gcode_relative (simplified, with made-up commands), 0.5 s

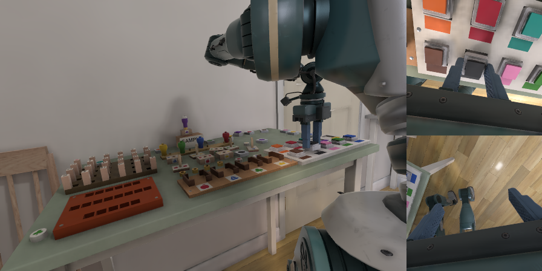R 384 -271 235, 0 0 -100, 0 -100 0, 110. L 297 116 38, 0 0 -100, 71 -71 0, 36. Base. Camera -361 210 211, 91 37 -20, 36 -93 -10

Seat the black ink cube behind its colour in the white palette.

T2 G91 G1 X0.6 Y-0.5 Z-10.9 A0.0 B0.0 C0.0 S26.7
